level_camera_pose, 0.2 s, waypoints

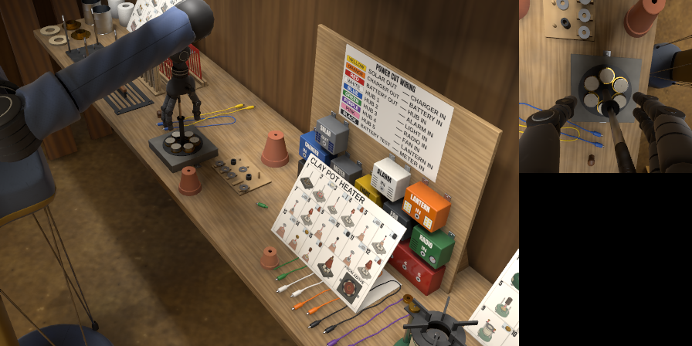R -273 1284 1906, -2 100 -8, -83 -6 -56, 100, tips 0 -62 185, 15 58 186, -15 62 186. Base. Camera 1439, 1 63 78, 100 -1 0
R432821726498600492417494444100t500500500i500500500m500500500 B500500500

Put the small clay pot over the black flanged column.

R432821727498600492417494444150t500473493i500528494m500527493
